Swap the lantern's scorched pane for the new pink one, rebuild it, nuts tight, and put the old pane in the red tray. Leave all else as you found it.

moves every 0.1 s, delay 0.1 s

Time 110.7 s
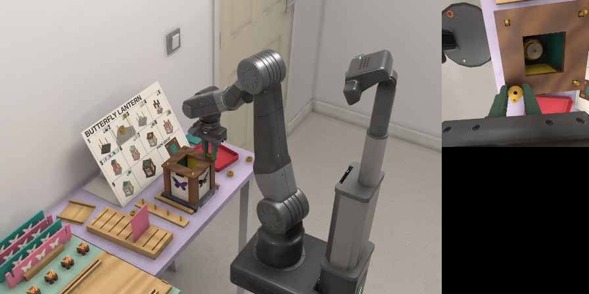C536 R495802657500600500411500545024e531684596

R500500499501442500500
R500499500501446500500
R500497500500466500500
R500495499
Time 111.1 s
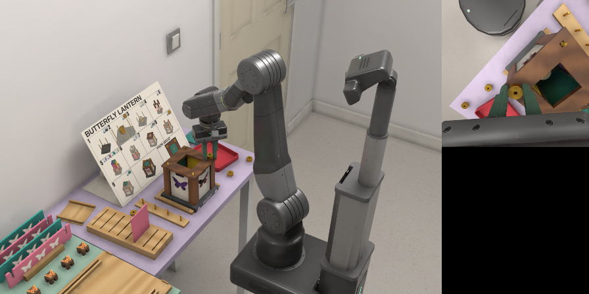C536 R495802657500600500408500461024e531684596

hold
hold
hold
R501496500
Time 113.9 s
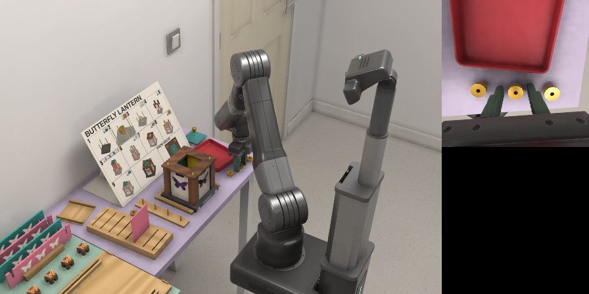C536 R523840690500600500552500585040e526704639

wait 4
R500498498
hold
R500499498
hold
hold
R500491499500500500520
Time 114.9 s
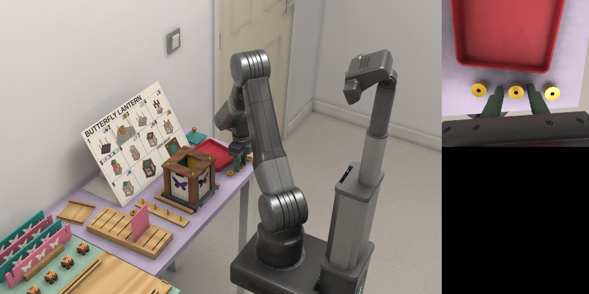C536 R523840690500600500552500585040e526704639

R500480498500502500500
R498465496500513500500
R495454493500524500500
R490449486500530500500
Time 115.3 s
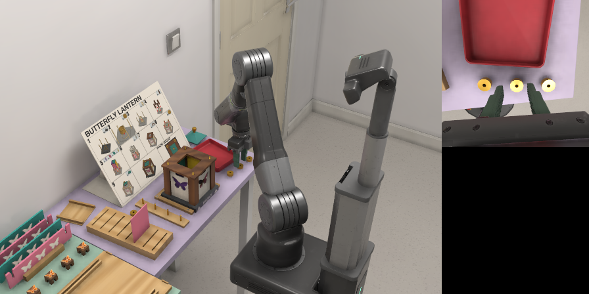C536 R522832690500600500559500580040e528700633

R485448479500532500500
R479451473500533500500
R475455469500534500500
R472461465499534500500
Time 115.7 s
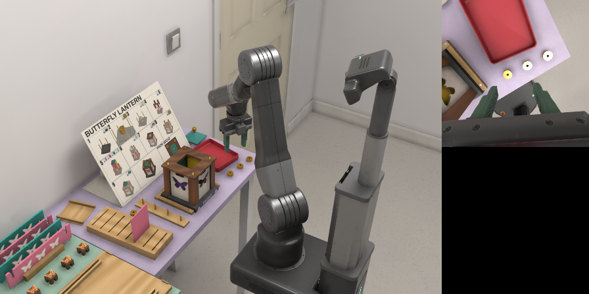C536 R516809681500600500590500544060e531689614

R469466461499533501500
R466473458499533501500
R464480456499534500500
R463491455499534500500
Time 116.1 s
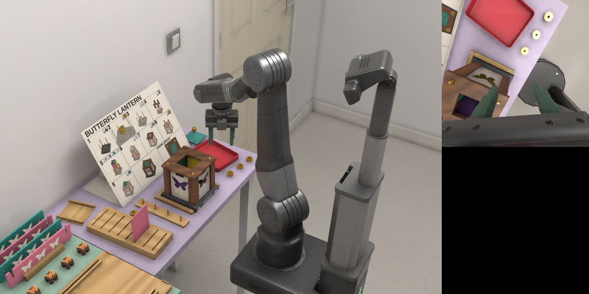C536 R503794665500600500600500494060e535683595

R465501457500531501500
R475512469500522501500
R487518483499512501500
R494514493499505501500
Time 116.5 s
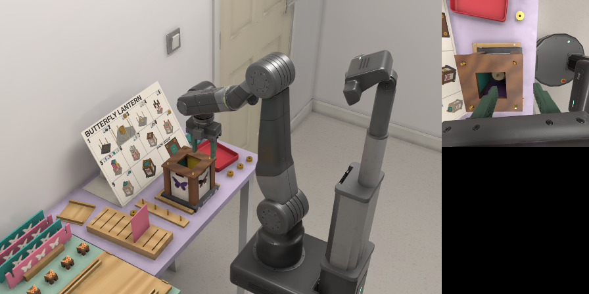C536 R489794647500600501587500451060e536682588

hold
R500500499500500500500
hold
hold
hold
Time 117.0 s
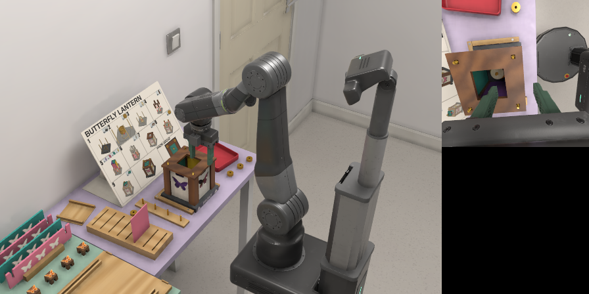C536 R488797646500600500585500447060e534682589

hold
R500500500
R500500501
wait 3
R501509499
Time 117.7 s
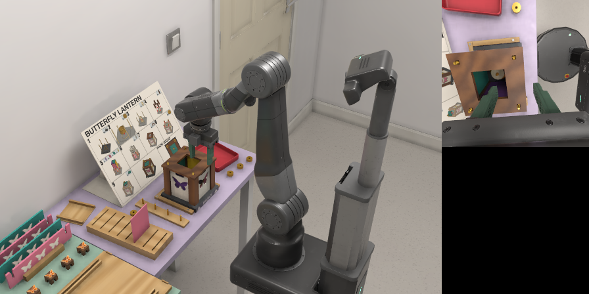C536 R488797646500600500585500447060e534682589

R501518499
R500520499
R500517499
R501510499
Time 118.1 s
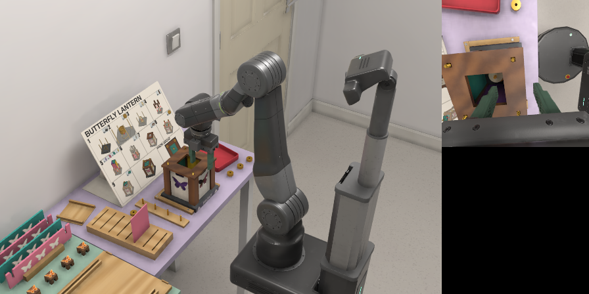C536 R488804646500600500585500447060e530683591

hold
hold
R500499499500500500460
R500499500500500500460
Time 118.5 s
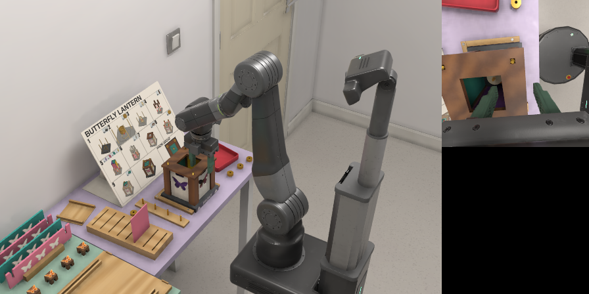C536 R488806646500600500585500447060e529684593

R500499500500500500460
hold
hold
R501500499500500500460
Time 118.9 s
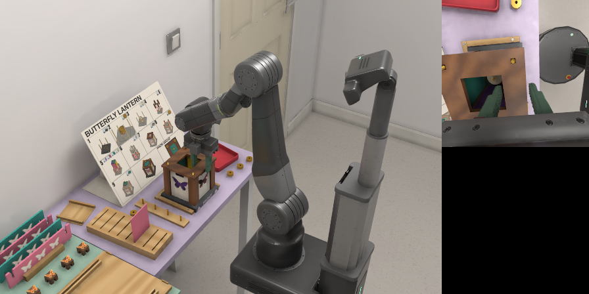C536 R488806646500600500585500447037e529684593

R501500499500500500490
R501500499500500500490
R500500499500500500490
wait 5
R501494500
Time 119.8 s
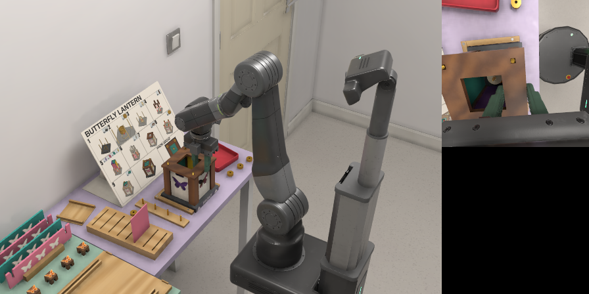C536 R488806646500600500585500447036e529684593

R501487500
R500483500
R498481499
R487472496
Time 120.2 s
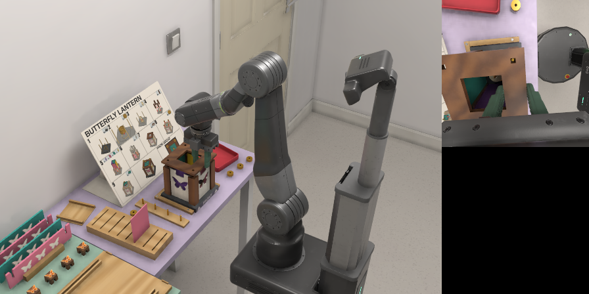C536 R488801646500600500585500447036e531683591

R474463493
R461464490
R452469488
R446475487
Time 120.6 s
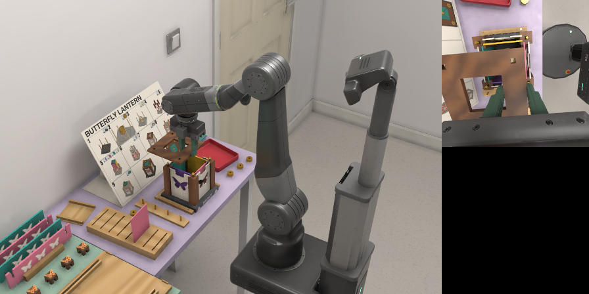C536 R475786642500600500585500447036e533682587

R444478486
R444480486
R444481486
R444482486
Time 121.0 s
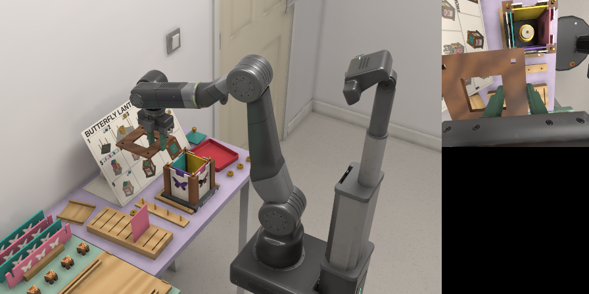C536 R450776636501600500585499447036e523684588

R444481486
R444481486
R444482486
R444484486
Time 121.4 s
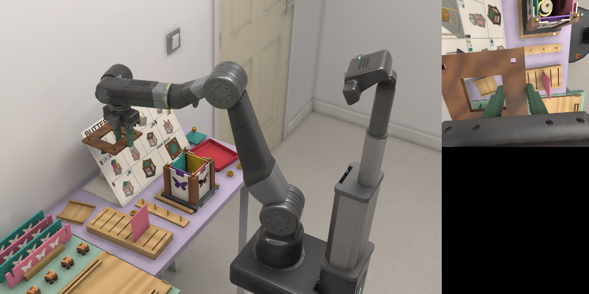C536 R424768630501600500585499447036e507690589

R444488486
R445500486
R448516487
R460535490
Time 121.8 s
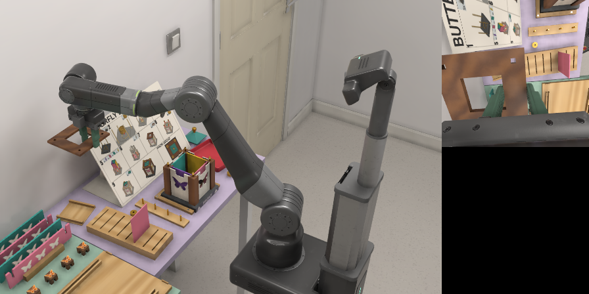C536 R399766623501600500585499447036e488701589

R474549494
R488556498
R496559499
R500560500
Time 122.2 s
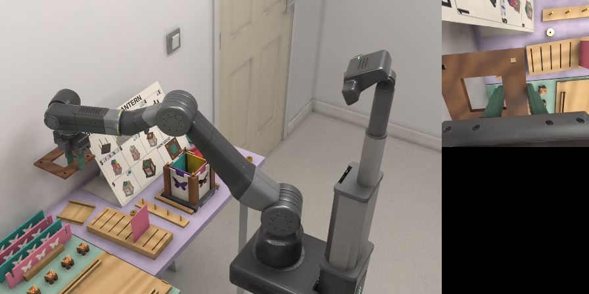C536 R389788620501600500585499447036e475712589

R502561501
R502561501
R502559500
R502553500
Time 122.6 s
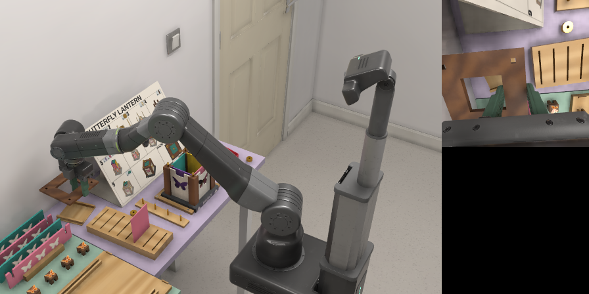C536 R388816620501600500585499447036e469719590

R501544500
R501530500
R502519500
R502513500
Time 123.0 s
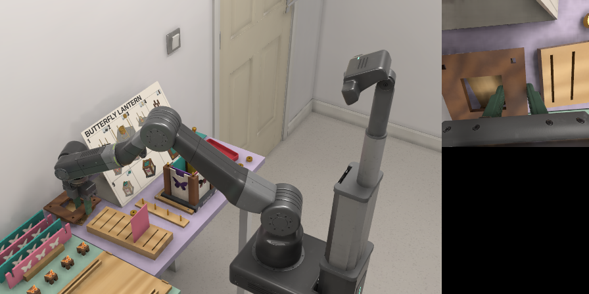C536 R388833620500600500585500447036e463727591

R501512500500500501516
R501506500
R501501501500500500500
hold
